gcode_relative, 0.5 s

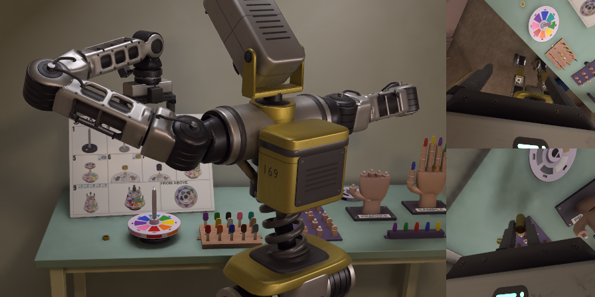R 358 -494 105, 1 0 -100, -85 -53 0, 20. L 295 171 365, 0 0 -100, 0 -100 0, 110. Base. Camera -931 851 774, 76 -57 -31, -59 -81 3

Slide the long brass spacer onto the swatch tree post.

T1 G91 G1 X13.6 Y114.4 Z28.1 A-0.2 B0.3 C13.8 S13.2
